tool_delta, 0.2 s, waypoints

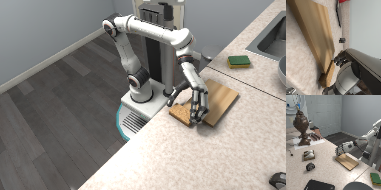R 92 635 427, -50 69 -53, 71 -1 -70, 111, tips 21 2 177, 29 135 178, 5 133 178, -17 130 173, -39 130 154. Camera 671, -9 76 64, 99 12 0

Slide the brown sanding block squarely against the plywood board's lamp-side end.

R481502483500500500514t500492500i501504500m501507500r500510500l500509496
